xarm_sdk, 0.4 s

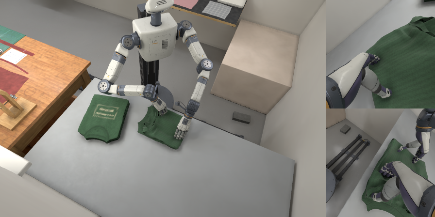R 463 -141 34, -22 -8 -97, 73 65 -22, 70, tips 15 4 124, 21 89 125, 4 90 125, -12 90 122, -28 91 108. L 680 -75 20, -6 -7 -100, -67 75 -1, 96, tips 16 9 122, 21 -106 124, 4 -106 126, -13 -107 122, -28 -103 103. Base. Camera 1209 -477 1299, -49 24 -84, 39 92 4
right.set_servo_cartesian([463.0, -140.9, 34.4, -167.2, -5.0, 130.5])
right.set_gripper_position(622)
right.move_thumb(15.2, 4.0, 124.2)
right.move_index(21.4, 89.0, 125.5)
right.move_middle(4.0, 89.6, 125.2)
right.move_ring(-11.9, 90.0, 122.0)
right.move_little(-27.6, 91.3, 108.5)
left.set_servo_cartesian([679.7, -74.9, 20.5, -179.3, -5.0, -138.4])
left.set_gripper_position(850)
left.move_thumb(16.5, 9.0, 122.4)
left.move_index(21.1, -106.2, 123.9)
left.move_middle(3.8, -105.9, 125.8)
left.move_ring(-12.5, -106.8, 121.7)
left.move_little(-27.8, -103.1, 102.9)
base.move(0.0, 0.0, 0.0)

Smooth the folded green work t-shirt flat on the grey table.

right.set_servo_cartesian([439.1, -157.7, 32.9, -166.8, -5.2, 130.4])
right.set_gripper_position(617)
right.move_thumb(15.4, 3.9, 124.2)
right.move_index(21.4, 87.9, 125.3)
right.move_middle(4.0, 88.6, 125.3)
right.move_ring(-12.3, 89.4, 121.0)
right.move_little(-27.6, 92.3, 108.5)
left.set_servo_cartesian([679.6, -74.2, 14.9, -180.1, -5.2, -138.4])
left.move_thumb(13.5, 7.9, 122.4)
left.move_index(21.1, -106.3, 123.9)
left.move_middle(3.8, -103.9, 125.8)
left.move_ring(-12.5, -106.9, 121.7)
left.move_little(-28.0, -104.7, 102.6)
base.move(-0.2, 0.0, 0.0)
